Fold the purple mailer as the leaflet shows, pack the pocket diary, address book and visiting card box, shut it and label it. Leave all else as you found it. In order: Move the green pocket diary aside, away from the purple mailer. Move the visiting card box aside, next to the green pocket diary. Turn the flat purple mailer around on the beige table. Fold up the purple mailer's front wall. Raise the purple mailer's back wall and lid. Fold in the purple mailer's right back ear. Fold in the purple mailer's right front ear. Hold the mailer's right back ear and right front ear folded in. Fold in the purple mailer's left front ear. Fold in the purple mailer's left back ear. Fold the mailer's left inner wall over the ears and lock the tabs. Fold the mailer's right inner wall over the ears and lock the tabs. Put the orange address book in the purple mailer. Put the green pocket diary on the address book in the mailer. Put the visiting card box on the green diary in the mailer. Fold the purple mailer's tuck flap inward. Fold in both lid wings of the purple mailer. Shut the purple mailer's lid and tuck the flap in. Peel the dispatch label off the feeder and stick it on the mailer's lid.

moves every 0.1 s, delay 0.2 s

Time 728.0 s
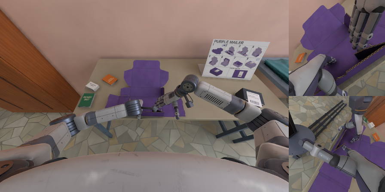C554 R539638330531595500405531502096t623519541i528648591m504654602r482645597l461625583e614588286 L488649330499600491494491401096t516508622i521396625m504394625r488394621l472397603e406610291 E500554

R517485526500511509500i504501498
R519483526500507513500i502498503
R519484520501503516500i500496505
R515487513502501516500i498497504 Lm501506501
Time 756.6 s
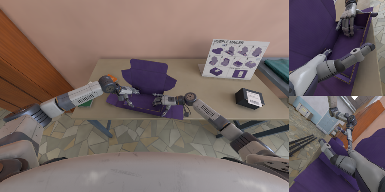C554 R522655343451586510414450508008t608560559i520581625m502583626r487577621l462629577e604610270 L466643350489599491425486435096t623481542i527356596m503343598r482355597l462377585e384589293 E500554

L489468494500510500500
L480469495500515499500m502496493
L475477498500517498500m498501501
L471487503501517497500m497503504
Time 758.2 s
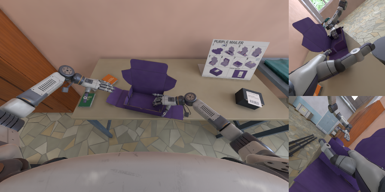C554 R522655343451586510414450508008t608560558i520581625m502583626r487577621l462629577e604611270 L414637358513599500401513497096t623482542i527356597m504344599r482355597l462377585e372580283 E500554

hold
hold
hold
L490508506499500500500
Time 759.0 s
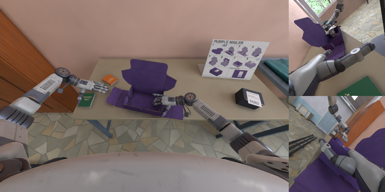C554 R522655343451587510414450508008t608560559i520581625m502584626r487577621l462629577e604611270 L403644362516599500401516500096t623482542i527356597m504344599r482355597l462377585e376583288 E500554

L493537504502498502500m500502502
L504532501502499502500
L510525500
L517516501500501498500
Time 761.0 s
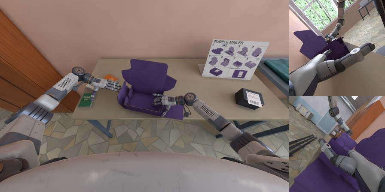C554 R522655343451586510414450508008t608560559i520581625m502583626r487577621l462629577e604611270 L431639362534594495407534514096t623481542i527356597m505342597r482355597l462377585e385589294 E500554

L504497502500501499500t489513530i495535525m499547528r505550524l508518517
L511488502499503497500t468521557i494550529m500564530l511528522e501496504
L518482501498504495500t440521568m501557521e502495507
L522479500498504494500t416509553i498523507r501517503
L526481499498504493500t422498528i500509501m500511500l501507504
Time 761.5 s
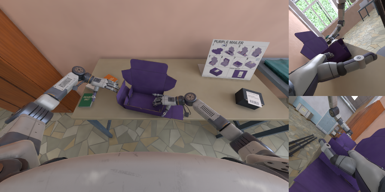C554 R522655343451586510414450508008t608560559i520581625m502583626r487577621l462629577e605611270 L434635362536593494408537516090t604499584i522394622m503393625r487400620l470397603e385587295 E500554

L528485499499504492500i500505500m500505500l501502501
L532492498500504491500t479491501i500503500m500503500l501501501
L534500496502502490500t495494501i500505500m500502500l501502501
L533505495504501489500t500480500i500512500m500506499
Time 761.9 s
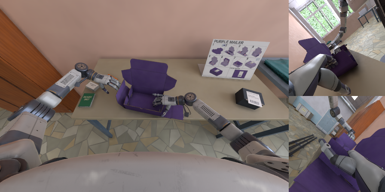C554 R522655343451586510414450508008t608560559i520581625m502584626r487577621l462629577e605610270 L444628361545589490414546521075t518501625i521410625m504411625r487410622l472407608e388589297 E500554

L530508494505500488500t501471498i500516499m500509499
L527511495505500488500t501479498i500510500m500505499
L525513496505501489500t499514499i500488500m500494500
L525514498506501492500i500482500m500492501e510513497
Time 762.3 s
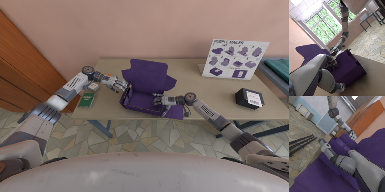C554 R522655343451586510414450508008t608560559i520581625m502584626r487577621l462629577e605610270 L457628358558581494422557525041t516476624i521424625m504418625r487410622l472409609e391596294 E500554

L525515501508500496500t499519500i500483499m500494501e508509498
L524514502509499500500i500491499
L519512503508499503500
L513509503505499504500i500503500
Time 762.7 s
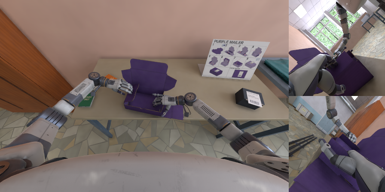C554 R522655343451587510414450508008t608560559i520581625m502584626r487577621l462629577e605610270 L467633357565576501428562531071t515494624i521407625m504411625r487410622l472409609e394600293 E500554

L507506503i500506501
Li500506501
Li500505501
Li500505500
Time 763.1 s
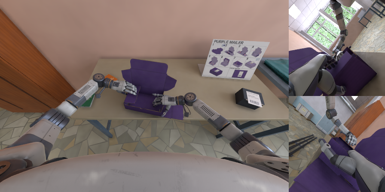C554 R522655343451586510414450508008t608560559i520581625m502584626r487577621l462629577e604610270 L472635358563578506425557534071t515495624i521407625m504411625r487410622l472409609e395601293 E500554

L500503502500500501500t500495500i500502500m500505500r500504500l500504501
L500506503501498507500t500494500i500501500l500505501
L501510505501496514500t500499500m500505500r500504500l500505500
L503512506501495519500t501493500i500507500m500502499r500504500
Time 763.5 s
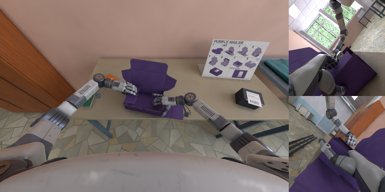C554 R522655343451586510414450508008t608560559i520581625m502584626r487577621l462629577e604610270 L472636358562578507425556534068t515494624i521409625m504413625r487412622l473411609e395600293 E500554

L503513506501495519500i500506500
L503514505502496520500
L503514505501496520500t500494500i500506500m500503500r500504500l500504500
L503512505500497518500t500495500m500504501r500504500
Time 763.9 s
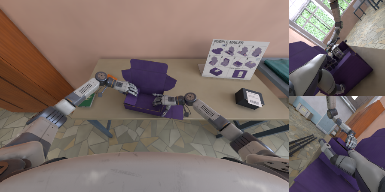C554 R522655343451586510414450508008t608560559i520581625m502584626r487577621l462629577e604610270 L472640359541591511412536530058t515487624i521413625m504415625r487417622l472415609e393596295 E500554

L502511504500497515500t500495499i500506500m500504500r500505500l500504500e502489511
L501510504500498513500t500495499i500505500m500504500r500504499l500503500
L501510503499498512500t500495500i500505501m500504500r500504499l500504500
L501511504498498513500i500504500r500503500
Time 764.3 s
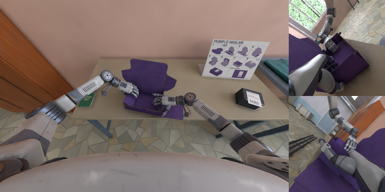C554 R522655343451586510414450508008t608560559i520581625m502584626r487577621l462629577e604610270 L471645360518597513405514526049t516482624i521418625m504419625r487421622l472419609e394592300 E500554

L500511505498498515500t500496500i500505500m500503500r500503500l500503500
L499509505499499511500t500494499i500505499m500504499r500503500l500503500
L498505505500499504500t500493499i500505500m500505500r500501500l500503500
L495503505500500498500t500492499i500505500m500505500r500501500l500503500
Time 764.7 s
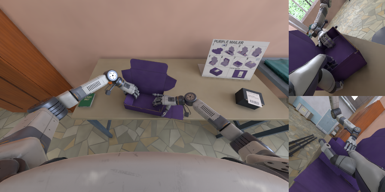C554 R522655343451586510414450508008t608560559i520581625m502584626r487577621l462629577e604610270 L471648361500599512403497524041t516478624i521423625m504422625r487425621l472424609e397590304 E500554

L494502506499500496500t500492499i500505500m500506500r500502500
L494502507499500495500t500492499i500507499m500508499l500503500
L494502506499500495500t500492498i499509498m500509498r500503499
L494501505500500496500t500492498i499510498m500510498r500504499l500502500
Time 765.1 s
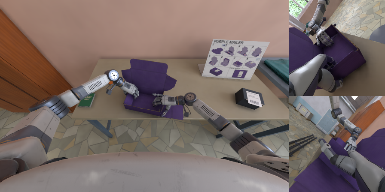C554 R522655343451586510414450508008t608560559i520581625m502584626r487577621l462629577e604611270 L470649362502599511403499524033t516472623i521425626m504423626r487425622l472427609e397591303 E500554

Lt500492498
L496500505t501492498i500511498
L496500505501499499500t501492498m500509497r501503500
L496499504t501491498i499512498r501504500
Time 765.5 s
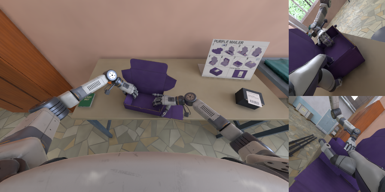C554 R522655343451586510414450508008t608560559i520581625m502584626r487577621l462629577e604610270 L469649362506599511403503525029t515470623i521426625m504425626r487427621l472429609e396591302 E500554

Li499512497m500509497
Lt501490497i499513497r500504499
L497499504501500499500t501487496i499516496m500511497r500505499l500503500
Lt502486496
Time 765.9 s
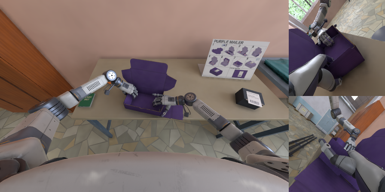C554 R522655343451586510414450508008t608560559i520581625m501584626r487577621l462629577e604610270 L469649362506599512403503525026t516468622i521427625m504427625r488428622l472429609e396591302 E500554

Lt502485495i499515496m500509498
Lt501486495i500512497m500506499l500503500
Lm500506499r500501500
Lm500506499l501503500
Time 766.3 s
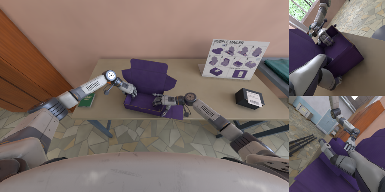C554 R522655343451586511414450508008t608560559i520581625m501584626r487577621l462629577e605611270 L468649363506599513403503525015t516464622i520434624m504434624r488433621l472432609e396591302 E500554

Lt501485495i500512496m500507498
Lm500507498r500501500l500502500
L501499502t501484495i499512497l500502500
L501498502m500507498
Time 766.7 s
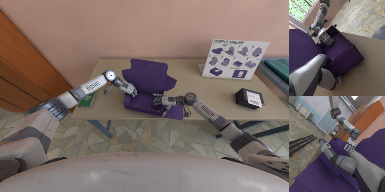C554 R522655343451586511414450508008t608560559i520581625m501584626r487577621l462629577e605611270 L468649363506599513403503525013t516463622i521436624m504435624r488434621l473435609e396591302 E500554

hold
Lt501483494i500513496m500508498r500501500l500502500
hold
Lt500482493i500513496l500502500
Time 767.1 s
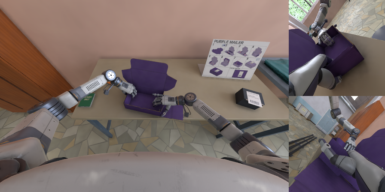C554 R522655343451586511414450508008t608560559i520581625m501584626r487577621l462629577e605611270 L468649363506599513403503525012t516463623i521437625m504436625r488434621l473437609e396591302 E500554

hold
Lt500481492m501508497r500501500l500502500
hold
L501500501501500499500t500484494i499510496m500506497
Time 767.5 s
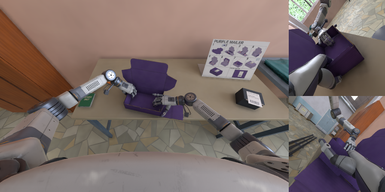C554 R522655343451586511414450508008t608560559i520581625m501584626r487577621l462629577e605611270 L468649363506599513403503525010t516463623i521438625m504438625r488435621l472439609e396591302 E500554

L501500501504500499500t499489496i499508497m500505498
L501500500508500498500t499490497i499507498m500504498
L500500500510500497500t499490497r500499501l501501500
L500500500512500496500t499491497i500506498m500503499l500501500
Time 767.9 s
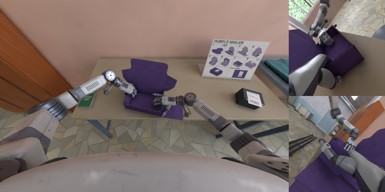C554 R522655343451586511414450508008t608560559i520581625m501584626r487577621l462629577e605611270 L468649363507598517403503525010t516464623i521439624m504438625r488436620l472440609e394592300 E500554

L500501501512501497500t498495499i500503499m500502500
L500501501513501497500t498496499
L500502501513500497500t498495498m500502499e488502487
L500502501513500496500t499492498i500504499m500503499r500501500l500501500
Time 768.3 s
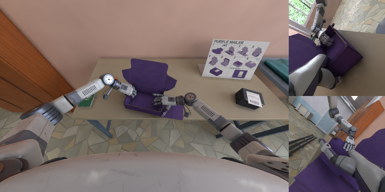C554 R522655343451586511414450508008t608560559i520581625m501584626r487577621l462629577e605611270 L469648363512594532404503526012t516465624i521438625m504438625r488435621l472440609e390593295 E500554

L500501502512500497500i500505499
L500501503512500497500t499491498
L501500503513500497500
L500500503513500496500m500504499r500501500l500501500
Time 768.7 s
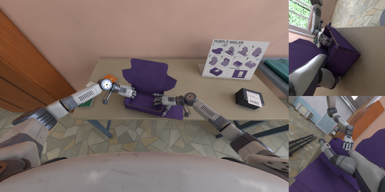C554 R522655343451586511414450508008t608560559i520581625m501584626r487577621l462629577e605611270 L469648364516586548404503527012t516465624i521438625m504438625r488436621l472441609e386595290 E500554

L501499503512500496500t499493498
L501501503510500497500
L500506503507500498500
L500512502t498494498i499504499m500502499
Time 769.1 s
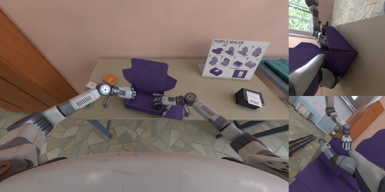C554 R522655343451586511414450508008t608560559i520581625m501584626r487577621l462629577e605611270 L469647365520576562404503527011t516465624i522439625m504439626r488437621l472442609e383597285 E500554

L500519502502500500500t497493498
L499523502t498491497
L499523501t500490497m500502499
L499520501
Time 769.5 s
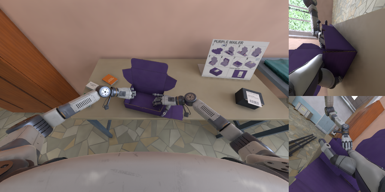C554 R522655344451586511414450508008t608560559i520581625m500584627r487577621l462629577e604611271 L469647366520573565404503526010t516465624i521441625m504441625r488437621l472442609e383598285 E500554

L499511501
L499505501
L500504501
hold
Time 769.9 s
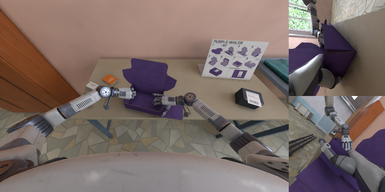C554 R522655344451586511414450508008t608560559i520581625m500584627r487577621l462629577e604611271 L469648366518574564403502526009t514465624i521441625m504441625r488437621l472442609e383597285 E500554

hold
Lt500491497
Lt499492498
Lt500496499i500501500m500501500
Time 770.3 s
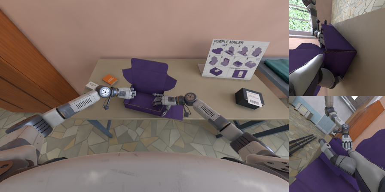C554 R522655343451586511414450508008t608560559i520581625m500584627r487577621l462629577e604610270 L469647365519573565403502526009t516465624i521441624m504441624r488437621l472442609e383597284 E500554

Lt500501500i500499500m500499500
Lt500502500i500497500m500497500r500497500l500497500
Lt500504500i500495500m500495500r500495500l500495500
Lt499510499i500490500m500490500r500491500l499487500
Lt499510499i500489500r500495500
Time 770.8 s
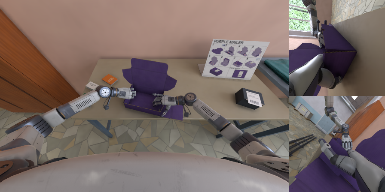C554 R522655343451586511414450508008t608560559i520581625m500584627r487577621l462629577e604611270 L469647365519573566404502526014t516467625i521438625m504439625r488435621l472441609e383597284 E500554

Lt499507500i500490500l500491500
Li500494500
hold
Lt500499500i500503500
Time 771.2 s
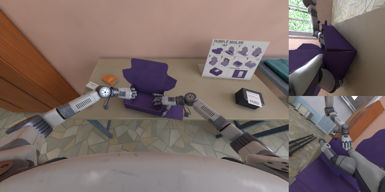C554 R522655343451586511414450508008t608560559i520581625m500584627r487577621l462629577e604611270 L469647365520573566404503527034t515477624i521426625m504430625r488429621l472428609e383597284 E500554

L499506500497500501500i500506501m501501501
L499506500495500502500
L500505501493500504500i500504500
L500503501491500504500i501503499
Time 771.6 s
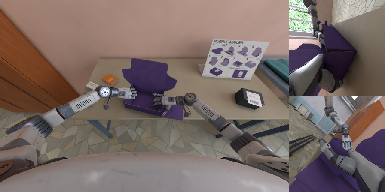C554 R522655343451586511414450508008t608560559i520581625m500584627r487577621l462629577e604611270 L469647365520574564404502527033t515476624i521427626m504429625r488429621l472427609e383597285 E500554

Ri501503501m506496498l495494508 L500502501490500505500i501503499
Ri502505501l493492510 L500501500491500504500
R501513499i502505501l493491510 L501501500491499504500
Ri501502500m504491498l495495504 L500501500491499504500
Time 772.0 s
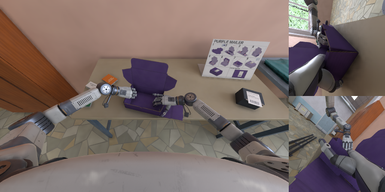C554 R522655343451587511414450508010t608560559i521583626m503585626r487577621l459626581e605610270 L469648364515582555404500527031t515476624i521430625m505430626r488429621l472427609e385595288 E500554

Ri500499499m503487498l500501498 L500501501491499505500
Ri499497499m501487499l506504495 L500500501491500505500i499502500
L501500500491500504500
Ri498495500m495495503l508502499 L501500500491500504500
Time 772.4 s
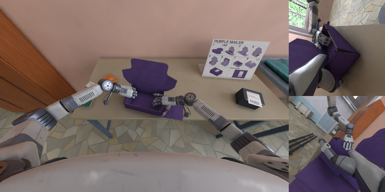C554 R522655343452587512413451508011t608560559i522586625m507585624r487577621l455621586e605610270 L469648364510588546403498526031t515476624i522430625m505430626r488429621l472427609e388594292 E500554

Ri498493501m495493503l507498504 L501501500491499504500e507492513
Ri498492501m495493503 L501501501491499505500
Ri500493500m495492502l501497504 L500502502491499505500
Rm497490501l495498502 L500502502490500504500
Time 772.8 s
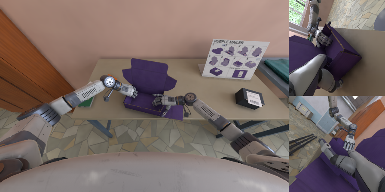C554 R522655343452587511413451508009t608560559i520583626m503585626r487577621l465623585e605610270 L469648363505594535403495525031t515476624i521430625m505430626r488429621l472427609e390591298 E500554

Ri503495499m500488499l491500499 L500502502491500504500
L500503501491500504500i501501500
L500503501491499505500
L500503501491499505500
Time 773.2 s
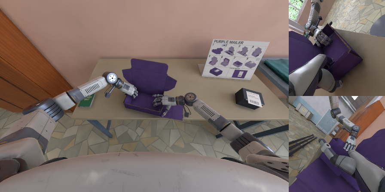C554 R522655343451586511414450508008t608560559i521581625m501584626r487577621l459621587e604610270 L469648362499597523404493526031t515476624i521430625m505430626r488429621l472427609e394590302 E500554

L501503501491500504500
L501502501492500503500
L500501502495500502500
hold
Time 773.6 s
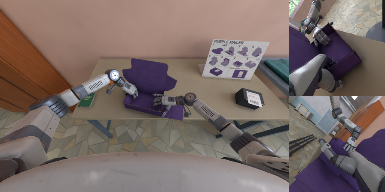C554 R522655343451586511414450508008t608560559i521581625m502584626r487577621l457621586e604610270 L469649362493599511404490526031t515476624i521430626m505430626r488429621l472427609e399589305 E500554

L500502502499500501500
hold
hold
L500501501i499501499
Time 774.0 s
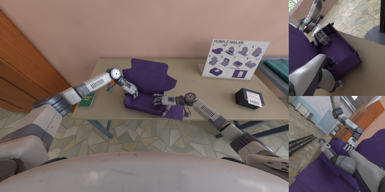C554 R522655343451586511414450508008t608560559i522581625m502584626r487577621l457621586e605610270 L469649361491599508404490526031t515476624i521430626m505430626r488429621l472427609e400589306 E500554

Lt500498500m499503499r499502500l500502500
Lt500496500i500501500m499506499r499505500l500505500
Lt500496500i500499500
Lt500496500m501500500r500505500l500505500
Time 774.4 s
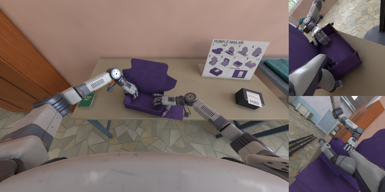C554 R522655343451586511414450508008t608560558i522581625m502584626r487577621l457621586e605610270 L469649361491599508404489527028t515475624i521431625m504432625r487431621l472429609e400589306 E500554

Lt500496500i500498500m501498500r500505500l500506500
Lt500496500r500505500l500506500
Lt500496500r501500500l500506500
Lt500496500l500506500
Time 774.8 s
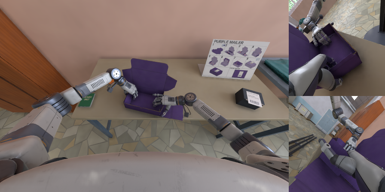C554 R522655343451586511414450508008t608560559i522581625m502584626r487577621l457621586e605610270 L469649361491599508404489527024t515470624i521429625m504431626r487436622l472436609e400589306 E500554

Lt500499499m500501499l500497500
Lt501485495i500508499m500505499r500502499l500494500
Lt503473488i500515496m500508497r500504499
Lt504467485i499517495m500509497r500505498
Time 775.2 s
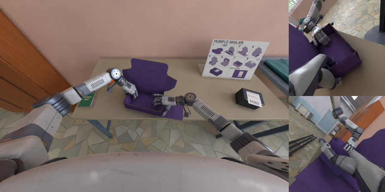C554 R522655343451586511414450508008t608560559i522581625m502584626r487577621l457621586e605610270 L469649361491599508404489527021t515467624i521431625m504433625r488435622l472436610e400589306 E500554

hold
Ri499504501m504497499l506502498 Lt504473487m500505499r500503499l500503499
Ri498506501m505496498l509503496 Li500509497m500505499r500501500
Ri497507501l509503496 Lt504473486i500510497m500506498r500501500
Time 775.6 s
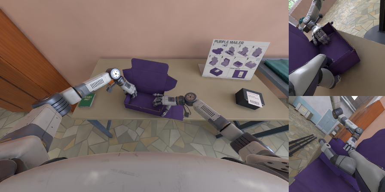C554 R522655343451587511414450508008t608560558i522581625m502584626r487577621l458622586e605610270 L468649362491599508404489526005t515459622i520440623m504439623r488439620l472435609e400588306 E500554

Rm504492498l506503497 Li500511497m500507498r500502500
Ri500499499m502490500l499501500 Lt504473486l500501500
Ri502498499m500491501l493497504 L504500501500500499500
L504501501500500498500r500503499
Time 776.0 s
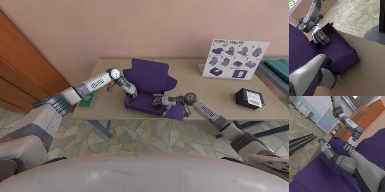C554 R522655343452587511413451508011t608560559i519587626m507583623r487577621l467626581e605610270 L468649361491599508404489526004t515459622i521440624m504440624r488439621l472437609e400588306 E500554

Ri501497500m497498502l495497502 L503501501499500497500l500501500
Rm495496502l496499500 L503500501499500497500m500507497
Rm495493502l497499500 L503500501498500496500
Ri500497500m495493502l499500500 L503500501498500495500
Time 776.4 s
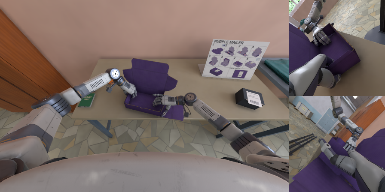C554 R522655343452587511413451508010t608560559i521585625m504584624r487577621l459622585e605610270 L468649362494600508404492526004t515459622i521440624m504440624r488440621l472438609e399589305 E500554

Ri500495500m497493502l502501500 L502500502498500494500l500501500
Ri500495500m500492502l505501500 L502500502499500494500
L502500502499500494500
L502499502498501493500t503474487r501504499
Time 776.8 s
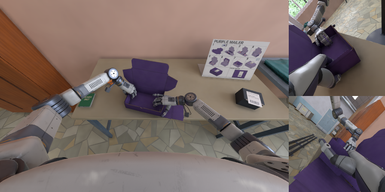C554 R522655343451587511413451508009t608560558i521583625m500584626r487577621l459623585e605610270 L468649362500600506404499527004t515459622i521440624m504440624r487439621l473439609e399590304 E500554

L501499502498501492500m501508496
L502499502498500494500
L502499501
hold
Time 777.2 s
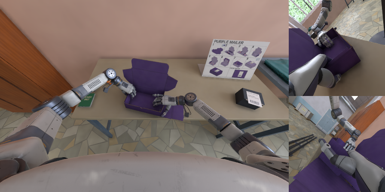C554 R522655343451587511414450508008t608560559i521582625m501584626r487577621l462623585e605610270 L468649362509600503404507528004t515458622i521440624m504440624r488439621l472438609e399592303 E500554

hold
L503499502504500499500t503478489i500509496
L504499502507500498500t502484493i500506498m500506497
L505499503511499497500t501488496i500503499m500505498r500503499
L505499504512499497500t500491497i500502499
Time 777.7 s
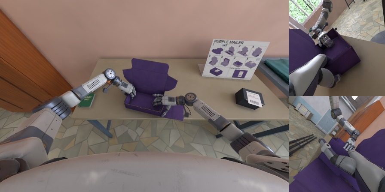C554 R522655343451586511414450508008t608560558i521582625m501584626r487577621l462623585e605610270 L468649362509599507404507528004t516458622i521439624m505439624r488439621l472438609e397592302 E500554

Ri500502500m505497498l497500500 L505500504513499498500t499493498i499500500m500503498
Ri500503500m505496498l495500499 L505500504513499498500t498494498i500499500r500502499
Ri500503500m505494498l494499499 L505500504514499497500t498494498i500498501m500502499
Rm505491498 L504500504514500497500t498494498i500499500
